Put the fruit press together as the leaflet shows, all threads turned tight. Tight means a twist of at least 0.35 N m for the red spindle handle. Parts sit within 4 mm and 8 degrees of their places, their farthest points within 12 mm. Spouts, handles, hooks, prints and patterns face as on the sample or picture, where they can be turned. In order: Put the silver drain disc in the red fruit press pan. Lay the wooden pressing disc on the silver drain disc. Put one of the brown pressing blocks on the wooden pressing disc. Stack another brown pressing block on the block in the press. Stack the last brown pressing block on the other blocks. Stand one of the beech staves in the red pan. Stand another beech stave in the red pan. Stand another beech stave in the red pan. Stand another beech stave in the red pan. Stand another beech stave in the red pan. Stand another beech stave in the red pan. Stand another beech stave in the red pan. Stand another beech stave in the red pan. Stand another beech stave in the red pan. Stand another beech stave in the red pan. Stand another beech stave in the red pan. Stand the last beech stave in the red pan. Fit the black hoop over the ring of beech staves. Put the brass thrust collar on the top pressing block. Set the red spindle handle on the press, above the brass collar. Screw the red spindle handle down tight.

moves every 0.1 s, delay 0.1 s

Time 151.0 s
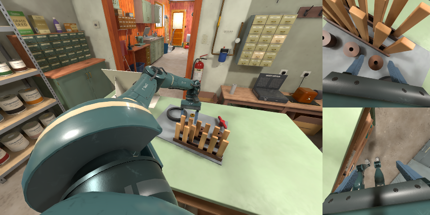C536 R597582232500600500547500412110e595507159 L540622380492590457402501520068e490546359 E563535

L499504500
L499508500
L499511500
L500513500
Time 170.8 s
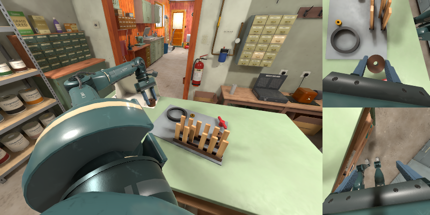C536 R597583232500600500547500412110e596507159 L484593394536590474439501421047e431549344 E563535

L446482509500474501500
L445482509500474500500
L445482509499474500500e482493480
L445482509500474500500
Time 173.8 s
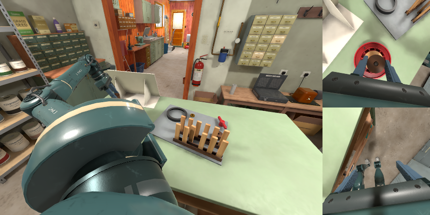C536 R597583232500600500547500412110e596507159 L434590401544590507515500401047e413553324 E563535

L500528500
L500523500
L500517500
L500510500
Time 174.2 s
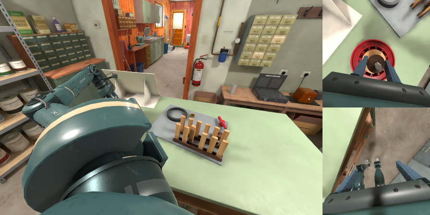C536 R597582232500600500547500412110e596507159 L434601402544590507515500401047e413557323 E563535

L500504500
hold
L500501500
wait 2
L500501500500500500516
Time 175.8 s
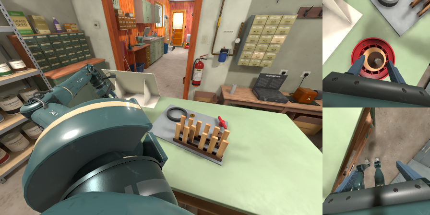C536 R597582232500600500547500412110e596507159 L432599401544590507514500401063e412556322 E563535

L538492488500512500500
L551497486500514500500
L558499485500515500506
L560500485500516500500e508503512
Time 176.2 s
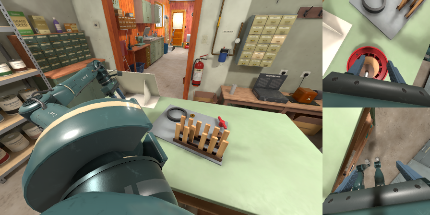C536 R597583232500600500547500412110e596507159 L446595396544590500498501400063e412556322 E563535

L561500485500516500500e511502516
L561499485500516499500e513498519
L560499485499516499500e516496522
L559500485500516500500e520495525
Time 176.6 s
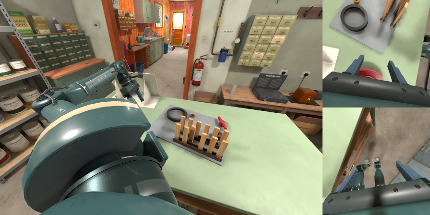C536 R597583232500600500547500412110e596507159 L474595389542590489473501404069e417556328 E563535

L559500485500516500500
L559500485500516499500
L559500486500516499500
L559500485500516500500
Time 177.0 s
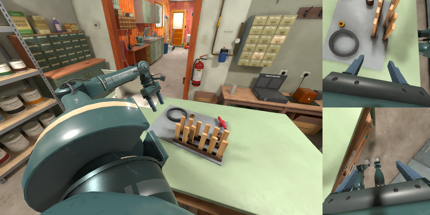C536 R597583232500600500547500412110e596507159 L500595382538590479450501413069e427552340 E563535

L559500485500516500500
L559499486500515500500
L559499486500515499500
L559500485500516499500
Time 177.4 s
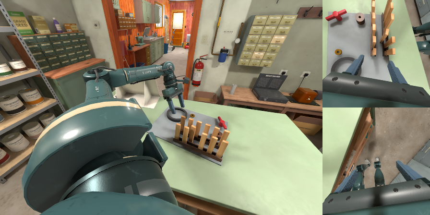C536 R597583232500600500547500412110e596507159 L527595375531590470430500428069e445545353 E563535

L558500486500516500500
L558500486500516500500e561489509
L557502486500516499500e563491504
L553510488500515499500
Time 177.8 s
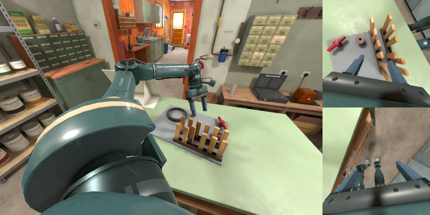C536 R597583232500600500547500412110e596507159 L553595369523590462415500448069e472540360 E563535

L546523489500515500500
L537536491501515500500
L530545493501515499500
L520545495500511499500
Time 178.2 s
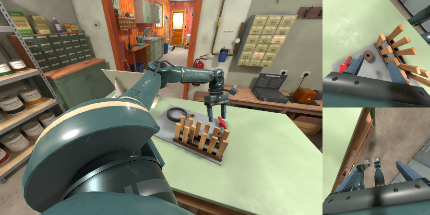C536 R597583232500600500547500412110e596507159 L572602364515590458406500467069e498542357 E563535

L513539497500507500500
L506526499501503500500
L501515500
L499507501
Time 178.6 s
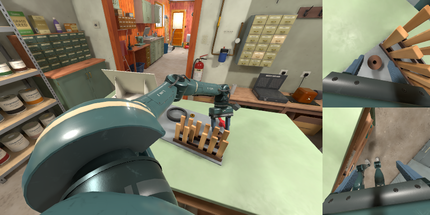C536 R597583232500600500547500412110e595507159 L581621362508590457402500482069e512552352 E563535

hold
hold
hold
hold
L500502500500500500489
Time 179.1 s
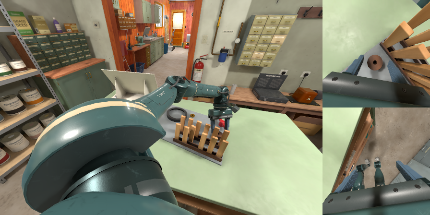C536 R597583232500600500547500412110e596507159 L581623362509590457402501481069e512553352 E563535

L501504500
L501508500
L501511500
L500512500
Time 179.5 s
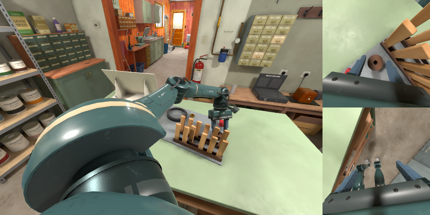C536 R597583232500600500547500412110e596507159 L581625362509590457402501482058e513554351 E563535

L500510500
L500508499
L500505500
hold
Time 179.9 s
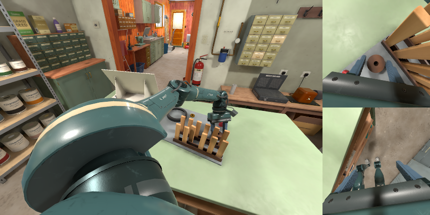C536 R597583232500600500547500412110e596507159 L581629362509590457402501481058e514556350 E563535

hold
L500500500500500500477
hold
hold
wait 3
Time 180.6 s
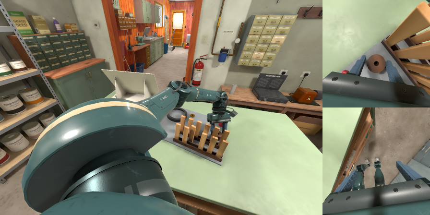C536 R597583232500600500547500412110e596507159 L581630362509590457402501481055e514557350 E563535

hold
hold
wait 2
L500494500
L499486500
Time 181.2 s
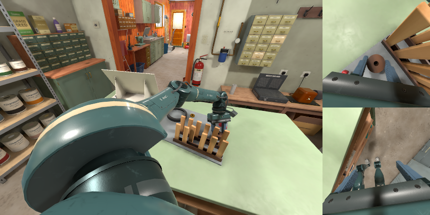C536 R597583232500600500547500412110e596507159 L581630362509590457402501481047e514557350 E563535

L493477504500498500500
L484473509500495500500e473479513
L471474517500490500500e460480517
L459478523499486500500e448485517
